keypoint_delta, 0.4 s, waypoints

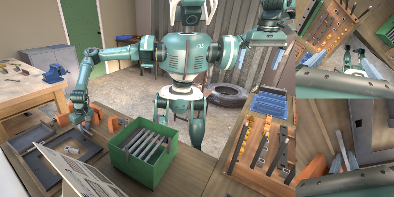R -355 547 675, -11 99 9, -61 0 -80, 23. L 407 179 580, 0 100 0, -99 0 14, 110. Base. Camera 574, -1 48 88, 100 2 0

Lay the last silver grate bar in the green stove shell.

R500500500486499482514499518 L500500500 B500500500
